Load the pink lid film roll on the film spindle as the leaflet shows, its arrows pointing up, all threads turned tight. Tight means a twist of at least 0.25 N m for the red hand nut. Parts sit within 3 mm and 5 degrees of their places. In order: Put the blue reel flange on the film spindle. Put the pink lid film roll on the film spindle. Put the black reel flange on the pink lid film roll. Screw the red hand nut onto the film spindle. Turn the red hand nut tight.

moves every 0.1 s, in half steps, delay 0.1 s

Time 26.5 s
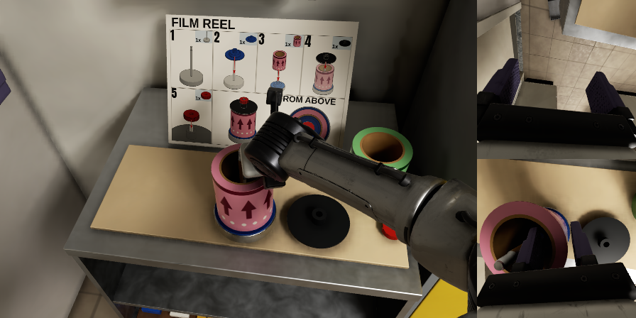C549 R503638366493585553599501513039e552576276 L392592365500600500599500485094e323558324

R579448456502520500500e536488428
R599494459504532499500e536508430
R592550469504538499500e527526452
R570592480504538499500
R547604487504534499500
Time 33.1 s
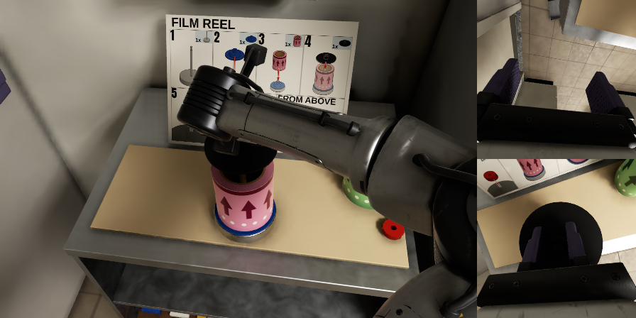C549 R494619368516582555596500471027e542565285 L393592365500600500599500485094e323558324

R500512500
R500512500
R500510500
R500510500
R500510500
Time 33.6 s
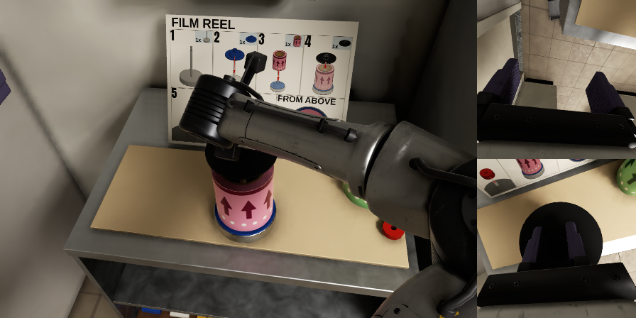C549 R494622368516582555596500471027e542567286 L393592365500600500599500485094e323558324

R500512500
R500516500
R498516500
R500510500
R500510500
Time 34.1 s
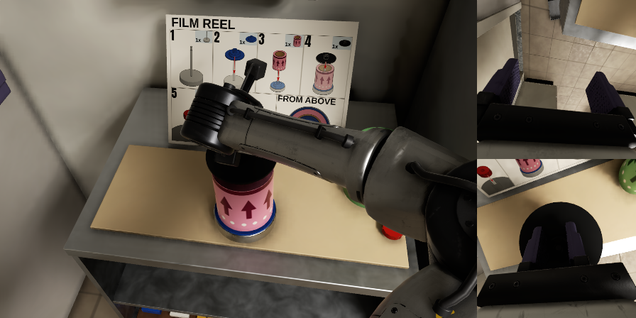C549 R494625368516582555596500472027e542568286 L393592365500600500599500485094e323558324

R500510500
R500512500
R500510500
R500510500
R500510500
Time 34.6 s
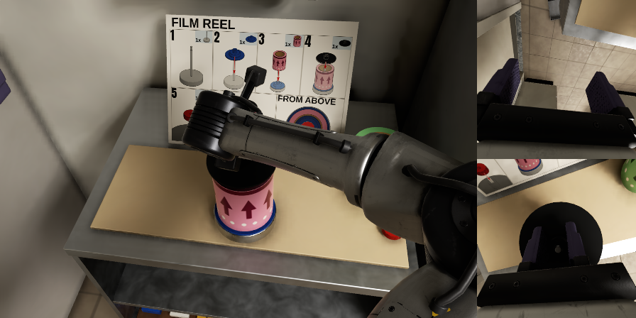C549 R494628368516582555596500471027e542570287 L393592365500600500599500485094e323558324

R500512500
R500512500
R500512500
R500510500
R500508500
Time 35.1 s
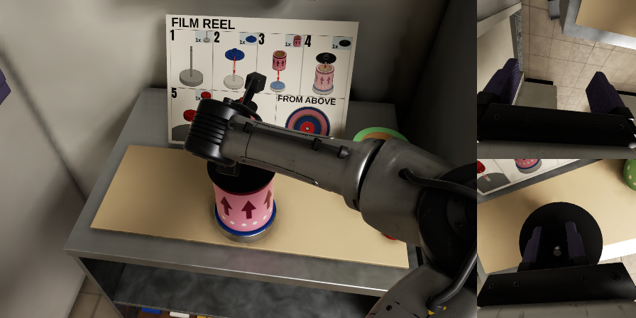C549 R494632368516582555596500471027e542571288 L393592365500600500599500485094e323558324

R500504500e496496503
hold
hold
R500500500
hold
hold
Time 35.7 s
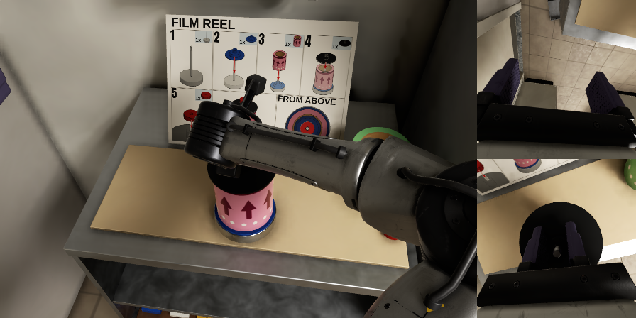C549 R494632368516582555596500472027e542571288 L393592365500600500599500485094e323558324

hold
R500500500500500500517
hold
hold
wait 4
R497480492
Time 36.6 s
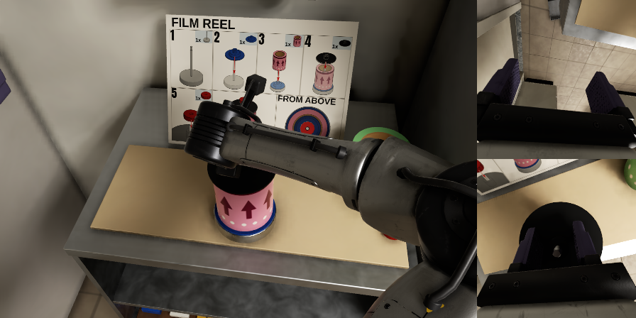C549 R494632368516582555596500472044e542571288 L393592365500600500599500485094e323558324

R495452482500502500526
R511430478494502503500
R538426480486504504500
R572444480482506505500
R602474479481506507500e540502444
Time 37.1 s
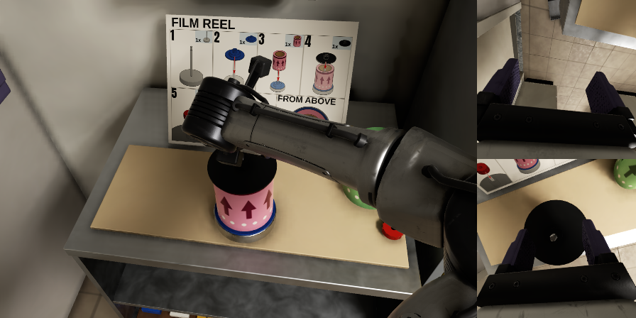C549 R498618364516585550595500469070e546565280 L393592365500600500599500485094e323558324

R624498476481506507500e544514439
R628502478481508507500e540520444
R626504478481508507500e533520451
R626510478481508507500e527520460
R620530477479506507500e520522471
